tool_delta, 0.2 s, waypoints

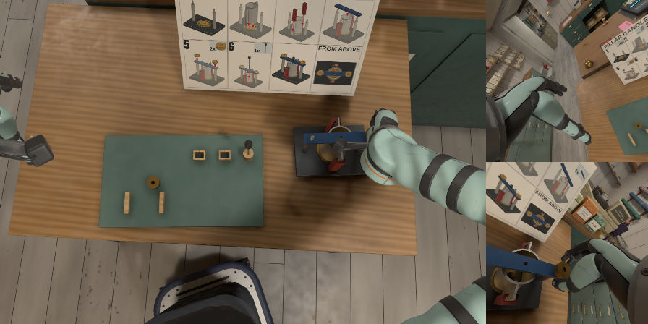R 268 829 248, 1 100 -1, 44 1 90, 35, tips 13 15 104, 20 63 106, 5 64 105. L -270 479 162, 0 100 0, 33 0 -95, 81, tips 13 10 103, 18 -89 104, 3 -90 105. Base. Camera 1829, 0 98 22, 100 0 0

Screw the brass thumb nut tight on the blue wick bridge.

R499501500499501461490t500505500i500494500m500495500 L500500500 B500500500
